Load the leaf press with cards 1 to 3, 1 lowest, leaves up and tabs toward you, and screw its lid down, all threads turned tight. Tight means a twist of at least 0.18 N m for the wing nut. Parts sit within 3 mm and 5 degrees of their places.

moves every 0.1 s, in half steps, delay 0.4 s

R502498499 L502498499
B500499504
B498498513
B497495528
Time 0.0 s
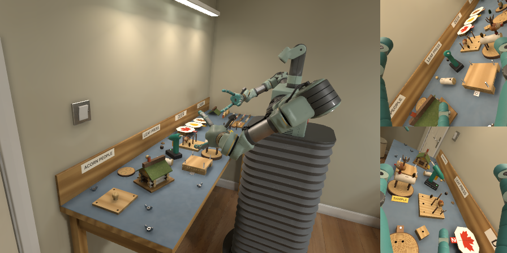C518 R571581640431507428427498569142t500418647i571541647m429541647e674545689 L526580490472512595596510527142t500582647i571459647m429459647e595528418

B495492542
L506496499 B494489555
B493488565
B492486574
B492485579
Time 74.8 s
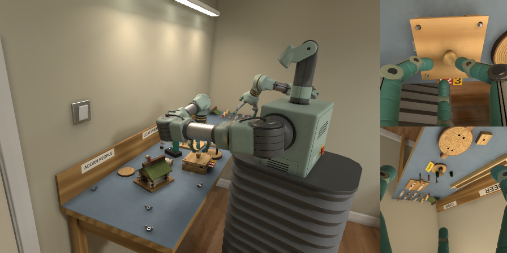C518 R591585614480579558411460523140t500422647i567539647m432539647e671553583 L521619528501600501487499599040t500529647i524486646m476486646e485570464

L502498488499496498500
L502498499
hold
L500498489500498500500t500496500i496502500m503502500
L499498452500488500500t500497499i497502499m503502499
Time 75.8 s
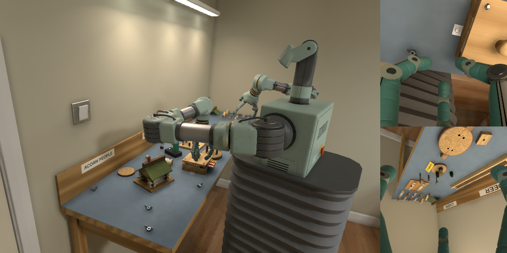C518 R591585614480579558411460523140t500422647i567539647m432539647e672553583 L522619507501600500466500594038t500526647i523487646m477487646e478567451

L502576488498480501500e506568489
L501562497
L501536497
hold
hold
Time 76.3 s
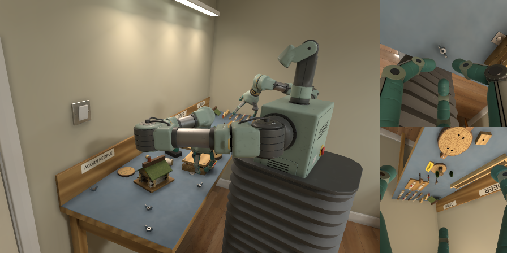C518 R591585614480579558411460523140t500422647i567539647m432539647e672553583 L522626488501600501443500582031t500524646i520489646m480488646e474571437

L501498497
hold
L500500500
L499510498
L499522498
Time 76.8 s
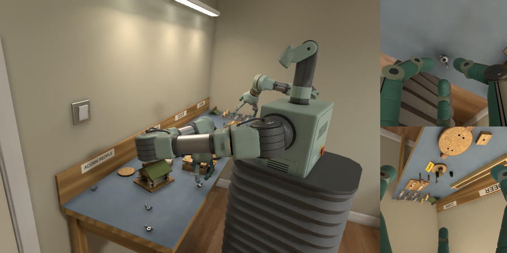C518 R591585614480579558411460523140t500422647i567539647m432539647e672554583 L522635488500600500439500580033t500525646i521488646m479488646e475577436

L499532498
L499534498500498500500
L499534498
L501530497
L501520497
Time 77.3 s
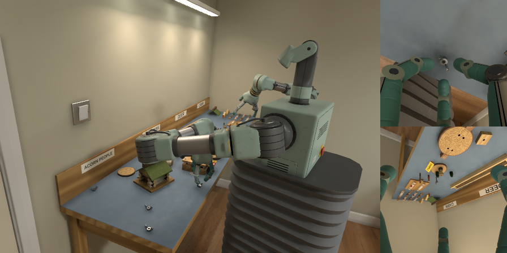C518 R591585614480579558411460523140t500422647i567539647m432539647e672554583 L522637488500600500440500580033t500525646i521488646m479488646e475579436

hold
hold
hold
Lt500492500i493504500m506504500
Lt500489500i490505500m509506500
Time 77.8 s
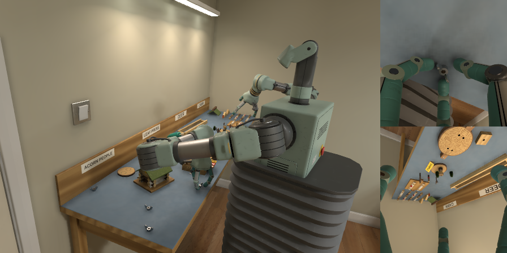C518 R591585614480579558411460523140t500422647i567539647m432539647e672554583 L522644489500600500439500579033t500524646i521488646m479488646e477585435

Lt500488500i490506500m510506500
Lt500498499i497502499m503502499
Lt500497498i496502498m504502498
Lt500496498i496503498m504503498
L501494497
L501486497m502502500
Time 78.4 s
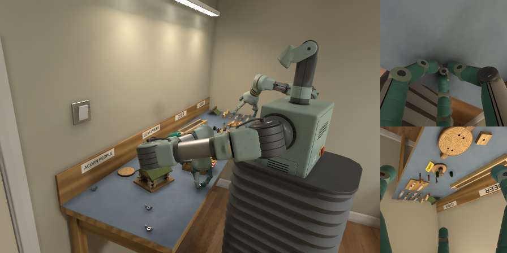C518 R591585614480579558411460523140t500422647i567539647m432539647e671554583 L522644489500600500439500579014t500515647i513492647m487493647e477585435

L501476497i498502499
L501468497
L501456497i498503499
L499438498500502500500
L502414504500504500500e489430515
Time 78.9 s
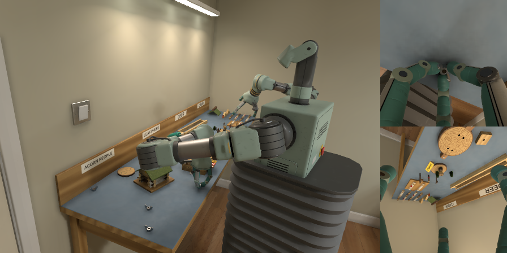C518 R591585614480579558411460523140t500422647i567539647m432539647e671554583 L522643489500600500439500579011t500514646i511493646m489493646e477585435

L504392515500508500500e492412527
L514398544500510500500e503422553
L525426579500510500500i499503499m502503499
L536460609500510500500
L538484625500508500500
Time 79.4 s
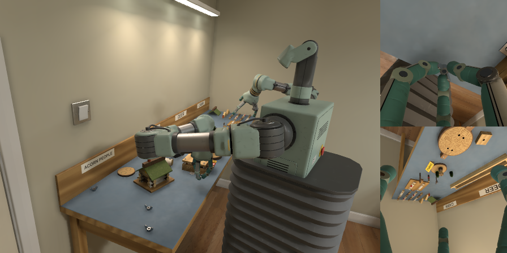C518 R591585614480579558411460523140t500422647i567539647m432539647e672554583 L522631489500600500440500580011t500514646i511493646m489493646e475575437

L540494629500508500500
L540498629502508499500
L538498625502508499500e569516605
L538498623503508501500e572518597
L534504610503508501500e572522587
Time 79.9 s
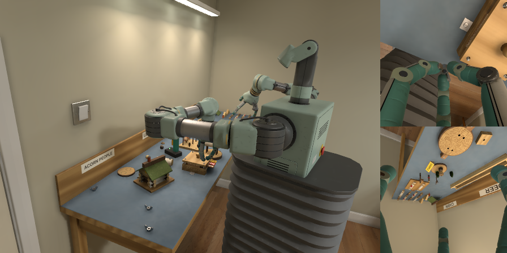C518 R591585614480579558411460523140t500422647i567539647m432539647e672553583 L528619509500600500446500584011t500514646i512493646m489494646e479563455

L528512590503506501500e565526570
L519522559502504499500
L508534529
L502532506
L498520496
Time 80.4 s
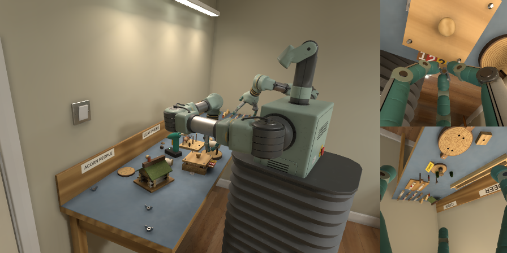C518 R591585614480579558411460523140t500422647i567539647m432539647e671554583 L536619536500600500451500587011t500514646i512493646m489494646e494565477

Lm501503499
hold
hold
L504504494
L504510494
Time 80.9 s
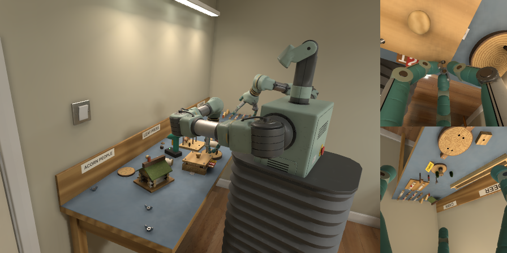C518 R591585614480579558411460523140t500422647i567539647m432539647e671553583 L537625542501600500452500588011t500514646i512493646m489494646e500571482

L504514494
L502510495
L500508496
L500506496
L499506498
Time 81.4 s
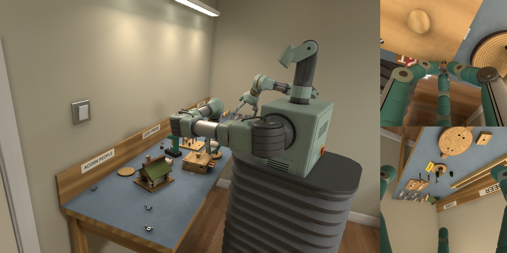C518 R591585614480579558411460523140t500422647i567539647m432539647e671553583 L538627541500600500452500588011t500514646i512493646m489494646e500572482

L501504497500508500500
L501502497501546502500
L501500497501590502500
L501500497502622499500
L499498498502634499500e515550500
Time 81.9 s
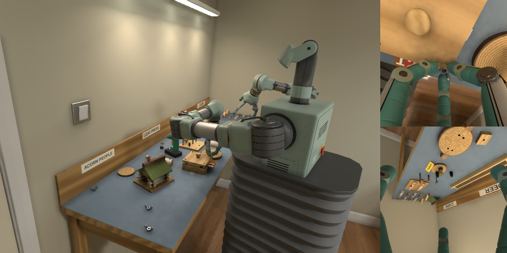C518 R591585614480579558411460523140t500422647i567539647m432539647e671553583 L538629541501600500452500588011t500514646i512493646m489494646e500574482

L499500498502636499500t500496498i498505498m500501499
L502498499501630502500
L502498499500592500500
L502498499500550500500
hold
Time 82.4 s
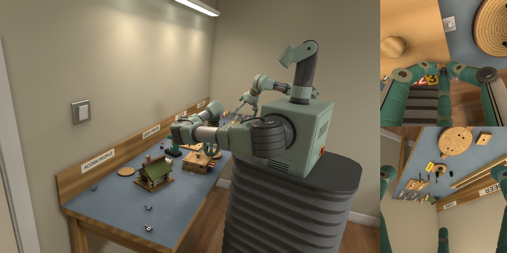C518 R591585614480579558411460523140t500422647i567539647m432539647e671553583 L538629541501600501521499598011t500514646i511491646m489495646e501580481

hold
hold
Lt500498500i499504499m501501500
Lt500499500i500502500m501500500
Lt500501500i501500500m499500500
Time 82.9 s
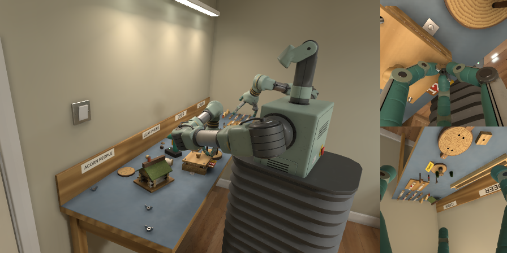C518 R591585614480579558411460523140t500422647i567539647m432539647e671553583 L537629541501600500567499575011t500513646i511491646m489494646e503585481

Lt500502500i502499500m498499500
Lt500504500i503499500m496499500
Lt500505500i505499500m496498500
Lt500508500i510498500m492495500
Lt500507500i511498500
Li511499501m495497501
Li505500501
L501494497i500500501m499499501
L500478496i497501500
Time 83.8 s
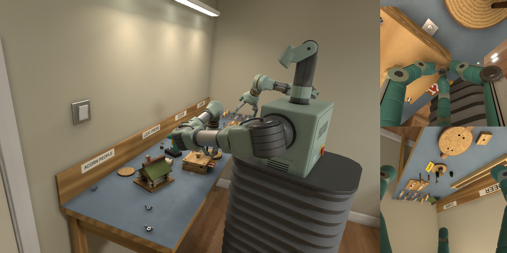C518 R591585614480579558411460523140t500422647i567539647m432539647e671553583 L538629541501600500566499575022t500519646i515488646m484491646e503585481

L500460496500498500500t500501501
L500440496500492500500
L500430496500486500500e491442508
L492432486500474500500e482440499
L483442470500462500500e472446486
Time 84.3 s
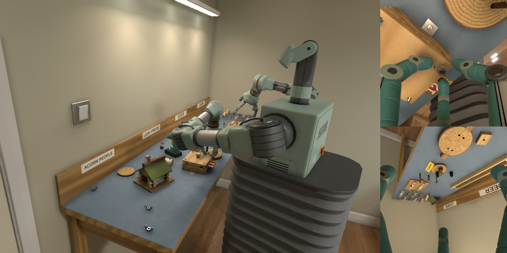C518 R591585614480579558411460523140t500422647i567539647m432539647e671553583 L538629541501600500566499575034t500524646i523487647m479488647e503585481

L467462449500454500500
L456480432500452500500
L447492423500452500500
L446496421500452500500
L448498420500452500500
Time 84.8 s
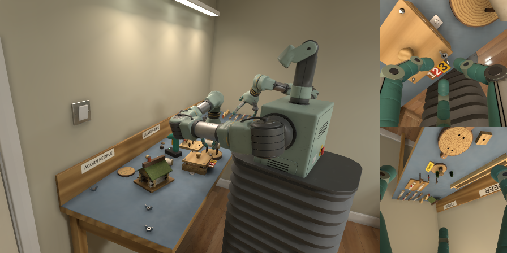C518 R591585614480579558411460523140t500422647i567539647m432539647e671553583 L537616540501600500556499583033t500525647i521488646m479488647e499573481

L449498422500452500500
L448498420497452499500
L446498421497452499500
L446498421498452501500e459490415
Re496498502 L446498421500452500500
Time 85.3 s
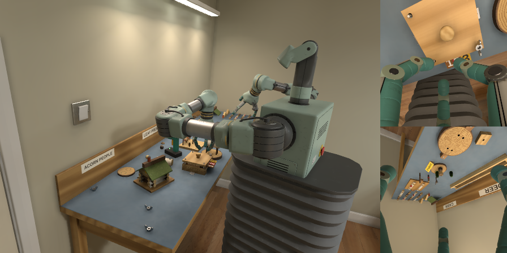C518 R591585614480579558411460523140t500422647i567539647m432539647e671554583 L526614524500600501523499597033t500525647i521488646m479488647e487567467

L448498420500452500500
L446496421500452500500
L448498420500452500500
L446500421498452501500
L446498421498452501500
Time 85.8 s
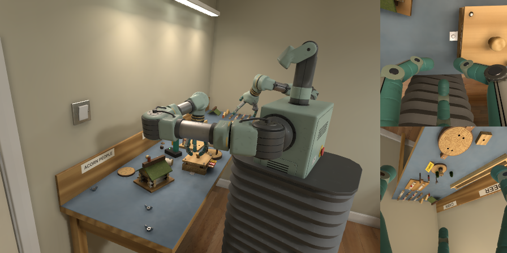C518 R591585614480579558411460523140t500422647i567539647m432539647e671554583 L515614508500600501487499599033t500525647i521488646m479488647e477563449

L446498421498454501500
L448498420500452500500
L448496420500452500500
L448496420500452500500
L446498421500452500500
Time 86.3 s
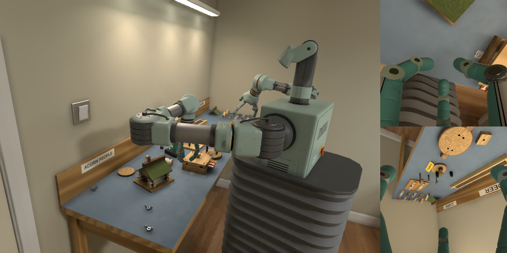C518 R591585614480579558411460523140t500422647i567539647m432539647e672553583 L503614491500600500452499588033t500525647i521488646m479488647e472560428

L446498421500452500500
L446498421500452500500
L446498421500452500500
L448498420500452500500
L448498420498452501500
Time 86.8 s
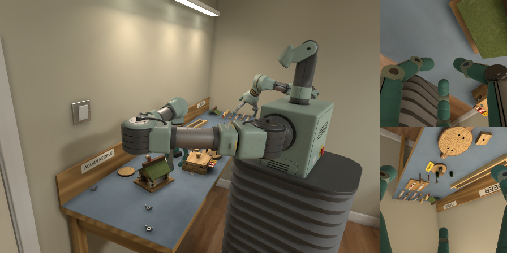C518 R591585614480579558411460523140t500422647i567539647m432539647e672553583 L492614474500600500424499566033t500525647i521488646m479488647e472558407

L449500422498452501500
L452508429498454501500
L459520439500454500500
L470540456500452500500
L483556470500452500500
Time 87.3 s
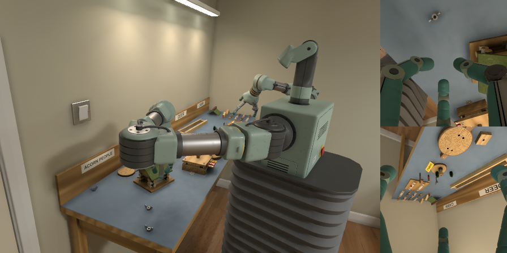C518 R591585614480579558411460523140t500422647i567539647m432539647e672553583 L480614458500600501406500534033t500525647i521488646m479488647e476557387

L492570486500456500500
L497576493501462502500
L501574497501472502500
L504562498501484502500
L504538498500492500500
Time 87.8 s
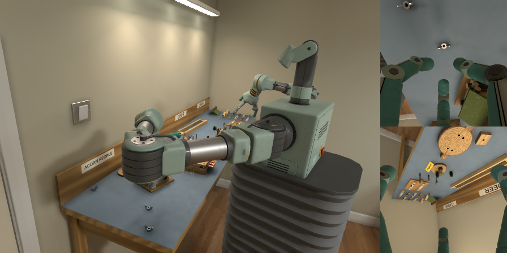C518 R591585614480579558411460523140t500422647i567539647m432539647e672553583 L472621445500600500400500496033t500525647i521488646m479488647e481561376

L502516499
hold
L502498499
hold
L502500499
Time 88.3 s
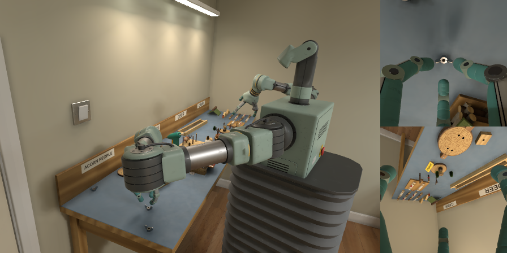C518 R591585614480579558411460523140t500422647i567539647m432539647e672553583 L471634445500600500402500480033t500525647i521488646m479488647e481566376

L500512500
L501526502500502500500
L502536504
L503536501
L503530501
L502526499
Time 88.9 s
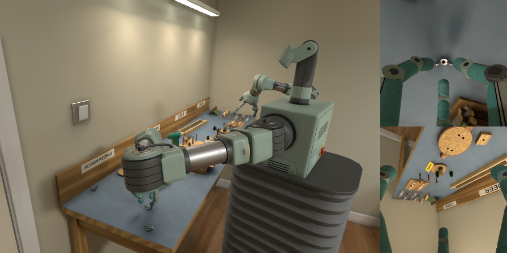C518 R591585614480579558411460523140t500422647i567539647m432539647e672553583 L471636445500600500402500479033t500525647i521488646m479488647e481566376

L502516499
hold
hold
Lm499500500
Lt500500499
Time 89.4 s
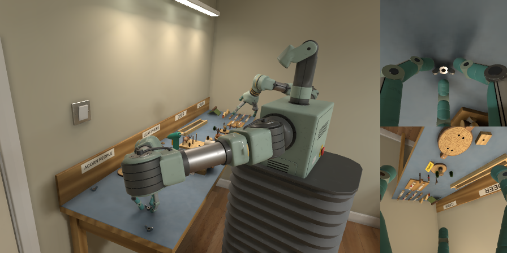C518 R591585614480579558411460523140t500422647i567539647m432539647e672553583 L471644446500600500402500480033t500525647i521488646m479488647e480569378

Lt500495499i497502500m503502500
Lt500488500i490506500m510506500
hold
L501502497500500500500t500499500i498501500m502501500
L500500496t500497498i495503498m505503498
L500492496t500497499i495502498m505503498
L501480497t500496499
